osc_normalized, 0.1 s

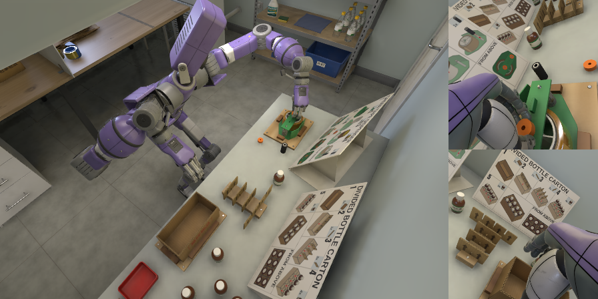R 409 -305 238, 0 0 -100, 100 0 0, 96, tips 15 -12 123, 21 106 124, 4 106 125, -13 107 122. L 547 277 93, -1 1 -100, -63 78 1, 18, tips 15 -31 124, 24 -64 124, 6 -64 125, -10 -41 58. Base. Camera 794 -569 935, -38 46 -81, 80 60 -3

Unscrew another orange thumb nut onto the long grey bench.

[0.000, 0.000, 0.000, 0.000, 0.000, 0.000, -1.00, 0.000, 0.000, 0.000, 0.000, 0.000, 0.000, 0.000, 0.000, 0.000, 0.000, 0.000, 0.000, -0.003, -0.002, -0.001, 0.000, -0.001, 0.271, 0.93, 0.000, 0.000, 0.000, 0.000, 0.000, 0.000, 0.000, 0.000, 0.000, 0.000, -0.005, -0.010, 0.000, 0.000, 0.000]
